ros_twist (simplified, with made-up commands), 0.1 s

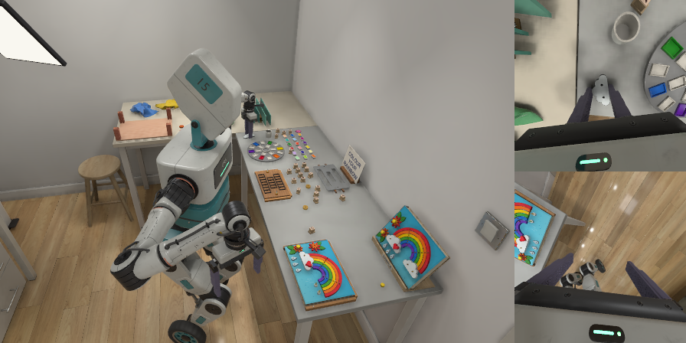R 330 -420 232, 0 0 -100, -64 -77 0, 128. L 33 782 14, 0 0 -100, 66 -75 0, 39. Base. Camera 516 -984 1064, -19 78 -59, 97 25 2

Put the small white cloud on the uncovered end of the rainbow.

right_twist: {linear: {x: 0.000, y: 0.000, z: 0.000}, angular: {x: 0.00, y: 0.00, z: 0.00}}
right_gripper: {position: 0.128}
left_twist: {linear: {x: 0.000, y: 0.000, z: 0.040}, angular: {x: 0.00, y: 0.00, z: 0.00}}
left_gripper: {position: 0.029}
cmd_vel: {linear: {x: 0.000, y: 0.000}, angular: {z: 0.00}}
